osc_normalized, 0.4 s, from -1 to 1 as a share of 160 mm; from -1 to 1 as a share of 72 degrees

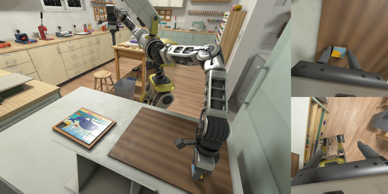R 298 -167 296, 0 0 -100, 0 -100 0, 110. L 51 729 33, 0 0 -100, -50 -87 0, 50. Base. Camera 306 934 510, -21 -81 -55, -97 22 4

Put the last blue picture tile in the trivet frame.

[0.000, 0.000, 0.000, 0.000, 0.000, 0.000, -1.00, 0.002, 0.001, -0.022, -0.001, 0.000, 0.003, 0.08, 0.000, 0.000, 0.000]
